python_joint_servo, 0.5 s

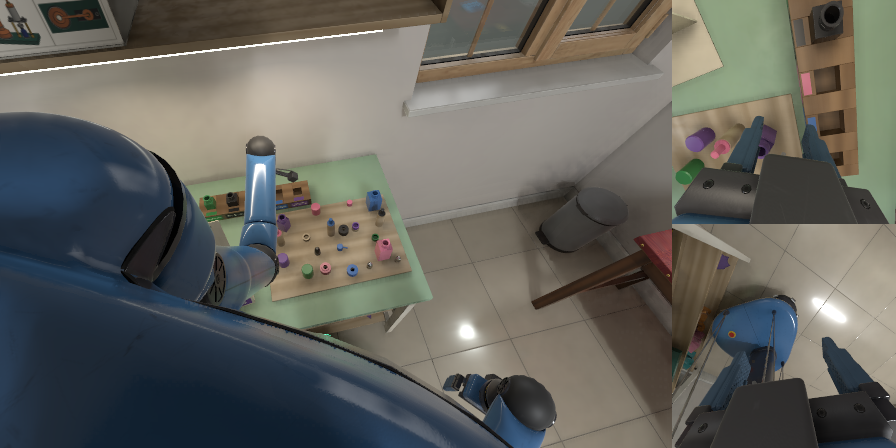R joints 7 -33 136 0 -103 -2, 230 -235 131, 0 0 -100, -8 -100 0, 94. L joints 35 19 83 -10 -102 74, 443 510 120, -11 12 -99, 93 35 -6, 51. Torso joints 731. Base. Head 30 59. Camera 89 34 891, 44 26 -86, 50 -87 0
right.servo_j([0.125, -0.577, 2.369, -0.004, -1.793, -0.042])
right.gripper.move(0.094)
left.servo_j([0.603, 0.327, 1.445, -0.167, -1.788, 1.291])
left.gripper.move(0.051)
torso.move(0.731)
base.move(0.000, 0.000, 0.000)
head.move(0.525, 1.036)

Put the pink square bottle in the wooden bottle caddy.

right.servo_j([0.126, -0.577, 2.369, -0.004, -1.793, -0.042])
left.servo_j([0.359, 0.215, 1.637, -0.108, -1.894, 1.146])
